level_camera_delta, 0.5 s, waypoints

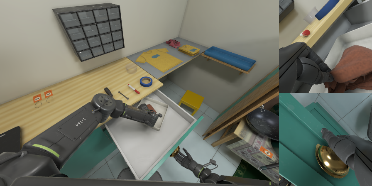R 238 679 141, -61 -20 76, -12 98 17, 0, tips 54 80 67, 19 67 88, 4 73 95, -11 66 89, -28 73 91. L 31 666 405, -10 95 29, 31 30 -90, 0, tips 11 -32 106, 14 -44 106, 2 -42 105, -10 -38 102, -23 -40 91. Base. Head 2 49. Camera 1497, 0 75 66, 100 0 0

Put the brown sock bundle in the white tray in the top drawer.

R500498499498500500500i500499499m500500500r500501500l500489502 L496519496500503500500t504476490i502513495m501505498r500500500l500500500 B500500500
